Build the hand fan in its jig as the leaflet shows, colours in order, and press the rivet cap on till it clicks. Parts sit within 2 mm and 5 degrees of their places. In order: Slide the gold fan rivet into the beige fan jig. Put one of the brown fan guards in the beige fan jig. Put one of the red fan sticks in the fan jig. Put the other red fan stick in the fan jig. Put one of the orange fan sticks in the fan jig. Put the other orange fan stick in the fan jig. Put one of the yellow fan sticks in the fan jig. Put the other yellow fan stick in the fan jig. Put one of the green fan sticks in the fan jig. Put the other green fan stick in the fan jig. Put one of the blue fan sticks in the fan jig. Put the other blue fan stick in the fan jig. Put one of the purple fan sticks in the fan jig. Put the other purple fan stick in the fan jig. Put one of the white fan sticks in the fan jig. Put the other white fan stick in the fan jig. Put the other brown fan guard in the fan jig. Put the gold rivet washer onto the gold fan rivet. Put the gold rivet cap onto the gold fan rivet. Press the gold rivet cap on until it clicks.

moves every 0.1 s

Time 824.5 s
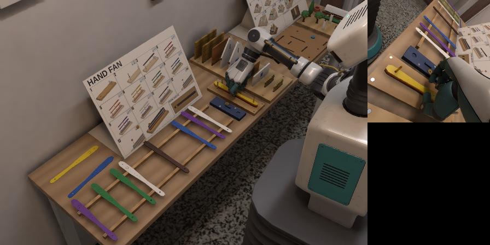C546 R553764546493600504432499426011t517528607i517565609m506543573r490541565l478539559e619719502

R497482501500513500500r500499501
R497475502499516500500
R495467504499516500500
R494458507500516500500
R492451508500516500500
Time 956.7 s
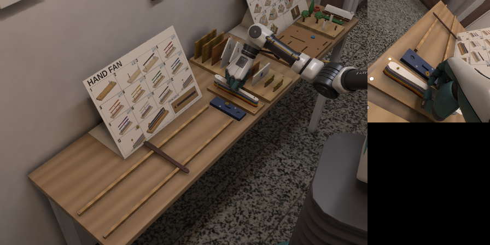C546 R553761546493600502436497423002t518534606i518558608m506543570r490541562l478540556e623719509

R500500499499500499500
R500502499498500497500
R500503499497500497500
R500502498497500497500
hold
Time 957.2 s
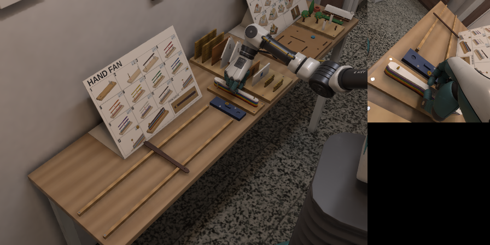C546 R552763546497600498436496423002t518534606i518558608m506543570r490541562l478540556e620717508

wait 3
R501498499
hold
hold
R501497498
hold
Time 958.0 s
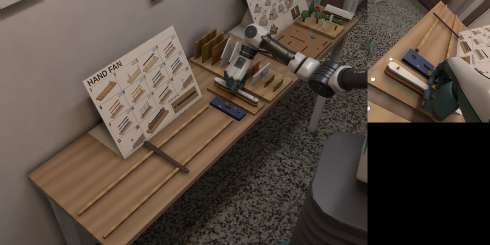C546 R553763546497600498436496423002t518534606i518558608m506543570r490541562l478540556e619717508

hold
R501498499t500501500
R501497499t500501500i500499500
Rt500499500i500501500
R500496498t500497500i500504500
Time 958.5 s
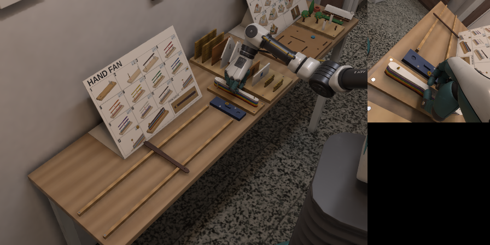C546 R553762546497600498436496423002t518534606i518557608m506543570r490541562l478540556e620717509

R499494497t500494501i499506500
R498492495t500496500i499506500m500500502r500500502l500500501
R495492492l500500502
R491494487t500501499m500500502r500500502l501499502
R485496480m500500502r500500502l501499502
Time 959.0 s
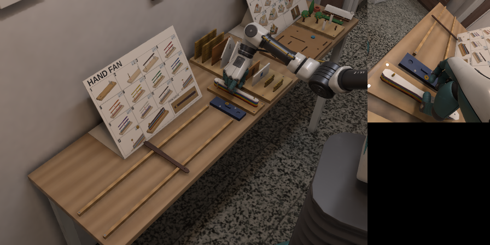C546 R550760543497600498436496423010t518529606i517564608m506543572r490541564l478540558e619718507

R479497474500500499500i500500499m500500502r500499501
R472498466r500499501
R468498460
R466499457501501500500
R466499458
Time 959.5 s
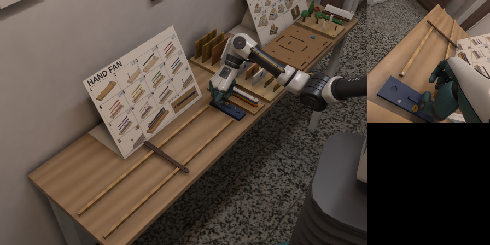C546 R536760526498600498435497424009t518530606i518565608m506543574r490540566l479539559e609723497

R466501458501501500500
R466502458
R466504458
R466503457500501500500
R466503459
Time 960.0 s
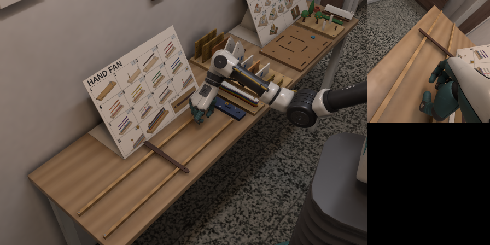C546 R518762504499600499434498425009t518530606i518565608m506543574r490540566l479539559e595724480

R466503458501501500500
R466503458
R466503458501501500500
R466503458
R467503459501501500500
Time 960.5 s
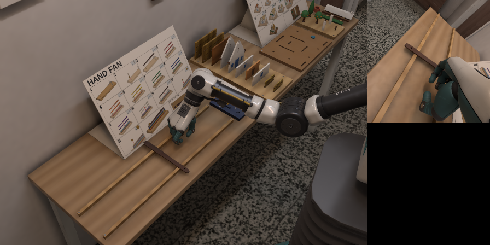C546 R499765483500600499433499426009t518530606i518565608m506543574r490540566l479539559e582718465

R471504464
R477504471501501500500
R484504478
R489502485
R495501492
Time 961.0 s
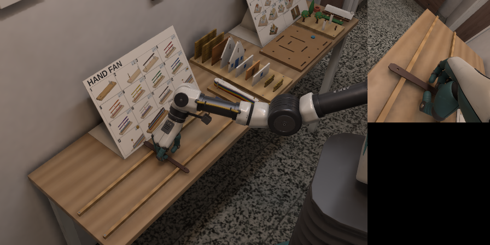C546 R488768469500600500432501426009t518530606i518565608m506543574r490540566l479539559e574709459

hold
hold
hold
R501503499500501499500
R501507500
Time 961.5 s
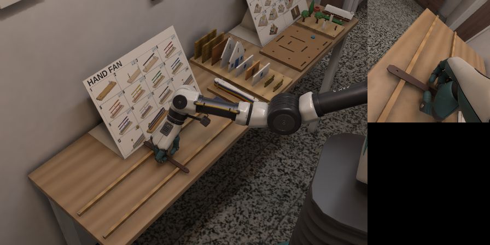C546 R488769469501600500432501427009t518530606i518565608m506543574r490540566l479539559e574708459

R501505500
hold
hold
Rt500505500i501495500
hold
hold
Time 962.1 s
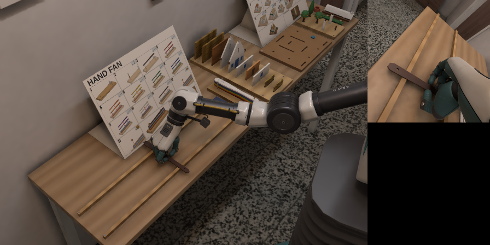C546 R488770469501600500432501427003t518534606i518561608m506543574r490540566l479539559e574708460

Ri500495500
Ri500495500
Rt500497500i500499500
Rt500499499i500499498m500500499r500500499l500500499
Rt500501499i500498498m500500497r500500497l500500498
Rt500503499
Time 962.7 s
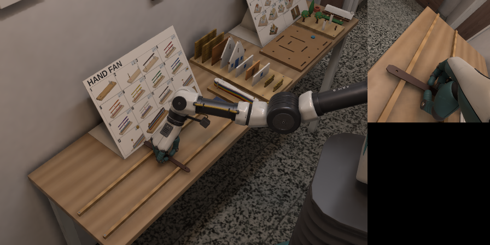C546 R488770469501600500432501427003t517532606i518558607m506543573r490540565l479539558e574708460

Rm500500497l500501498
Rr500501498l500501498
R501494498
R502490499
R505485502
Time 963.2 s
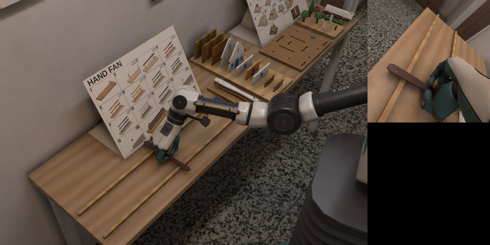C546 R488768469501600500432501427003t517533606i518559608m506543570r490541562l478540556e574708459

R510484507
R518486517
R525489527
R531491535501500501500
R533491538
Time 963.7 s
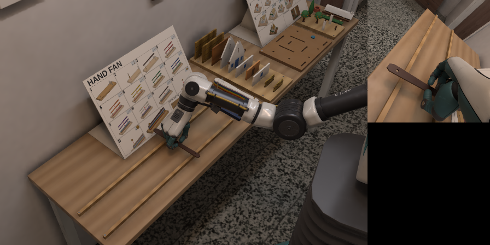C546 R498762480500600501432501427003t517533606i518559608m506543570r490541562l478540556e582718463

R534491539
R534491539500500500500
R534491538
R535491539
R534490540501500501500
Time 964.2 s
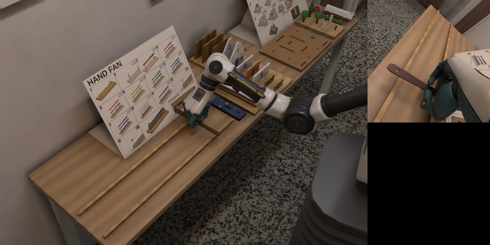C546 R514759499499600501432500427003t517533606i518559608m506543570r490541562l478540556e594725476

R535491540
R534491539
R534491538
R534491540
R535491540500500501500
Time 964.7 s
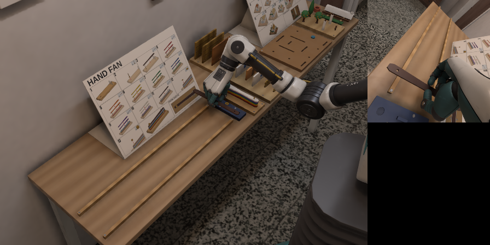C546 R533754522498600502431500427003t517533606i518559608m506543570r490541562l478540556e609725494

R535492539
R534493538501501501500
R529496534
R524498527
R518498519
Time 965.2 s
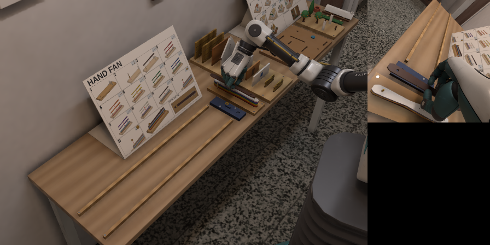C546 R549753541496600503431500428003t517533606i518559608m506543570r490541562l478540556e622720507

R513499513
R507499506501500501500
hold
hold
hold
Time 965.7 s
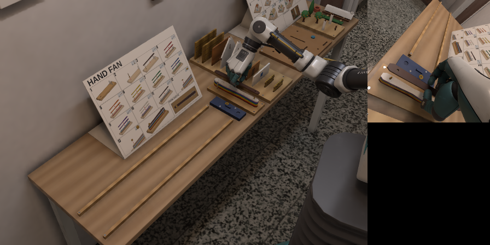C546 R553753545496600504431500428003t517533606i518559608m506543570r490541562l478540556e625718509

R501504499502500501500
R502511500504500502500
R503511501504500503500
R502508500503500502500
R502505499502500501500
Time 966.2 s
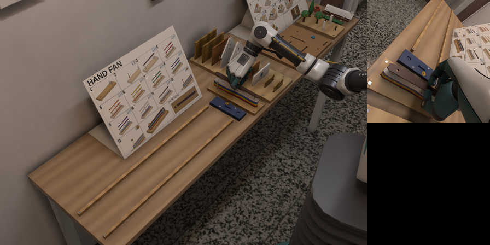C546 R553757546493599508431501428003t517533606i518559608m506543570r490541562l478540556e628720508

R501504498
R500502499
R500501499
R500499499
R499499500
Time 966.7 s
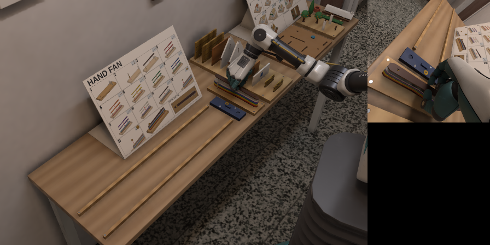C546 R553759546493599509431501428003t517533606i518559608m506543570r490541562l478540556e628721508

R499501499499500499500
R500502498499500498500
R501501498
hold
hold
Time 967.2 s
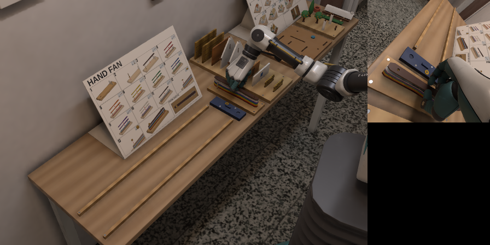C546 R553761546494600508431502428003t517533606i518559608m506543570r490541562l478540556e627721507

R501494499501500502500
R502491498502500503500
hold
R501497498501500501500
R500500499
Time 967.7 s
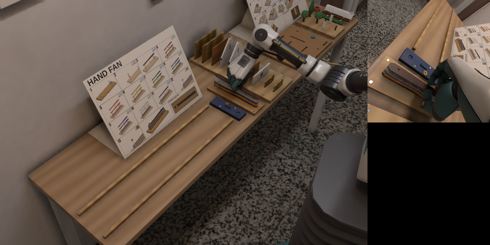C546 R553759546491599510431501428003t517533606i518559608m506543570r490541562l478540556e629721508

hold
R499500500
hold
R500501499499500499500
R500502498498500498500
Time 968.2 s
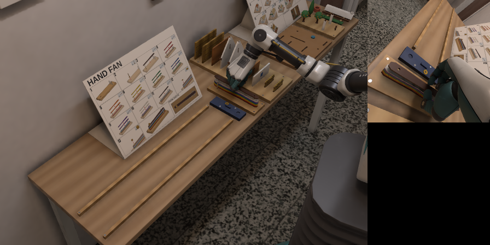C546 R553760546492599509431501428003t517533606i518559608m506543570r490541562l478540556e628721508

R500501498
hold
R501498499
hold
R501497499
R500494499
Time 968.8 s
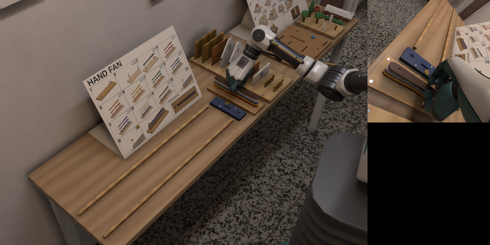C546 R553760546493599508431501428003t517533606i518559608m506543570r490541562l478540556e627721508

R500490499
R501487499
R501485498
R500485497
R498487496
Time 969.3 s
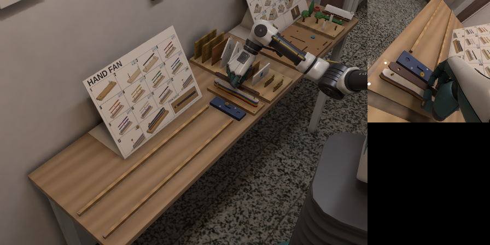C546 R553754546493599508431501428003t517533606i518559608m506543570r490541562l478540556e628720509

R499491496
hold
hold
hold
R502505500503500503500
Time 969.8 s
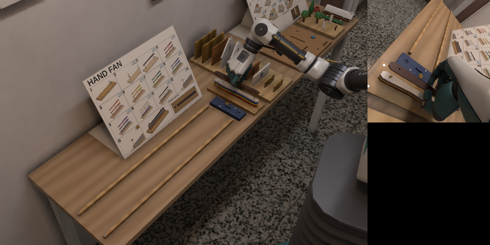C546 R552753545493599508431501428003t517533606i518559608m506543570r490541562l478540556e628720509

R503510501505500505500
R503510500505500505500
R502506499503500504500
R501505499502499502500
R500504499
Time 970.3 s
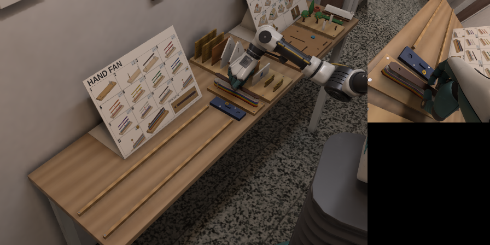C546 R553758546486598515431501427003t517533606i518559608m506543570r490541562l478540556e633722508

R500502498
R500500498
R500499499
R499500500
R500501500499500499500
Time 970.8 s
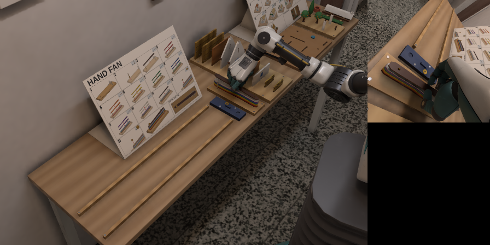C546 R553760546486598514431501427003t517533606i518559608m506543570r490541562l478540556e633722508

R500502499498500498500
hold
hold
hold
R501500499499500499500
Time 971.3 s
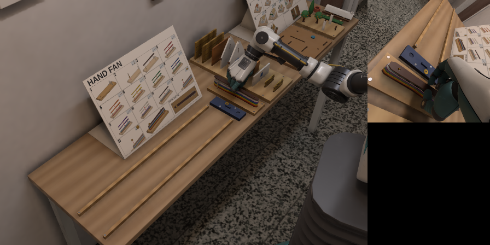C546 R553761546488598513431501427003t517533606i518559608m506543570r490541562l478540556e631722507

R501502498498500498500
hold
hold
hold
hold
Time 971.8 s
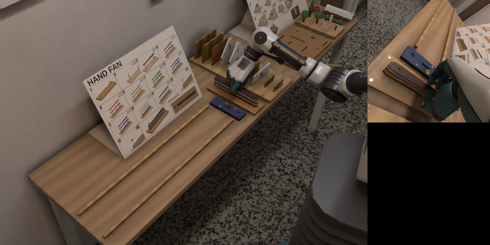C546 R553761546490599511432501427003t517533606i518559608m506543570r490541562l478540556e630722507

R501497499t500501500
Rt499500500i500499500
R500497499t500498501i500502500
R500497499t500495500i499505500
R500495499t500495501i499507500m500500501r500500501l500500501
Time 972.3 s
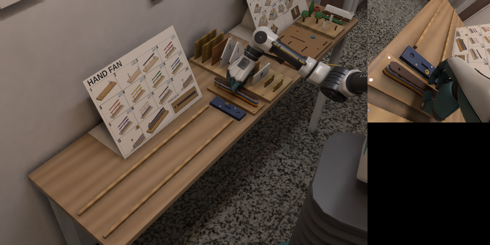C546 R553761546490599511432501427007t517530607i518561608m506543570r490541562l478540556e630722507

R501493499t500497500m500500503r500500502l500500502
R501490499m500500502r500499503
R500490498t500500499m500500503r500499503l500500502
R496492493r500500502
R492496486
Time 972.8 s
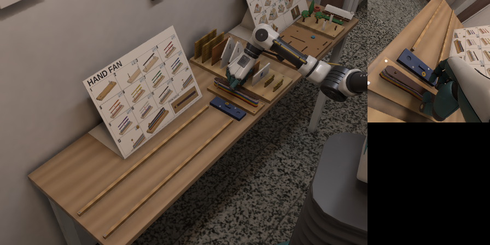C546 R552758544490599511431501427011t517528606i517566608m506543573r490540565l478540558e630722508

R487498477r500500501
R482498470500500499500l501499501
R476497463
R471496457
R469497453
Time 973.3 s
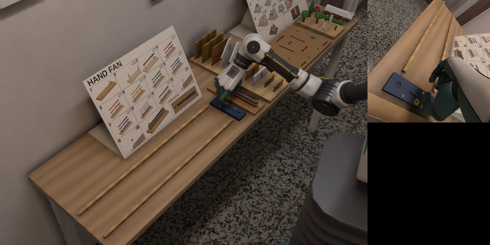C546 R540757527491599511431501427011t517528606i517566608m506543574r490540566l479539559e621728498

R469497452
R469497452
R469497453
R469497453
R469497453
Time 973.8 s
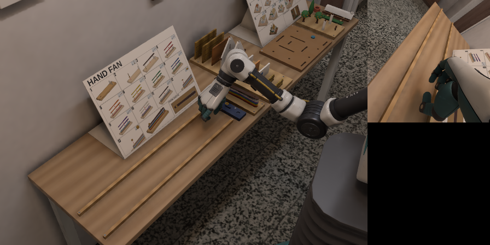C546 R523757503491599511431501427011t517528606i517566608m506543574r490540566l479539559e605733477

R469497453
R470497454
R476497463
R483498472
R492498485
